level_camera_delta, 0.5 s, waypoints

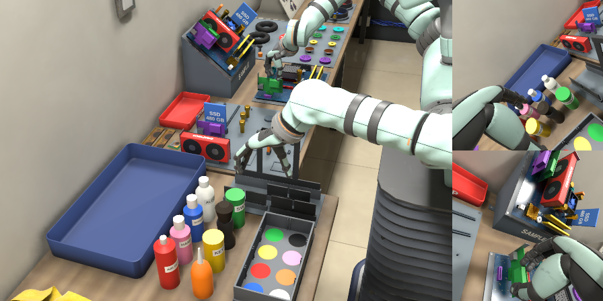R 131 741 1447, 0 100 1, -54 0 84, 27, tips 12 19 105, 20 59 106, 5 59 106. L 56 607 770, 6 100 -2, 94 -6 -33, 81, tips 13 10 103, 18 -89 104, 3 -90 105. Base. Camera 841, -2 58 81, 100 4 0

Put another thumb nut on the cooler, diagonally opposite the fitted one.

R447504445499435500501t500500500i500500500m500500500 L500501500500500500500 B500500500
